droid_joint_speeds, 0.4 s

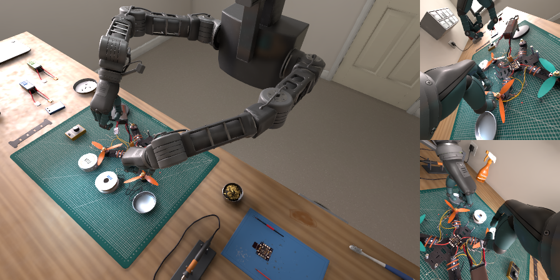R joints 105 39 -89 84 -99 64 -151, 671 -149 1025, 8 3 -100, 94 33 9, 8, tips 17 31 106, 18 64 108, 7 44 74, -10 40 66. L joints 97 5 -92 30 -52 67 123, 714 0 950, 5 -9 -99, -24 97 -10, 7, tips 17 -31 106, 18 -63 108, 6 -44 74, -10 -40 66. Torso joints 192. Base. Camera 916 377 1596, -53 -33 -78, -59 81 5

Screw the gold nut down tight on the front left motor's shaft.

[0.00, 0.00, 0.00, 0.00, 0.00, 0.00, 0.00, 0.95, 0.000, 0.005, -0.003, -0.001, -0.004, -0.001, 0.000, 0.000, -0.005, 0.000, 0.000, -0.005, 0.15, 0.46, -0.07, 0.83, -0.23, -0.21, -0.22, 0.92, 0.000, 0.000, 0.000, 0.000, 0.000, 0.000, 0.000, 0.000, 0.000, 0.000, 0.000, 0.000, 0.000, 0.000, 0.000, 0.000]
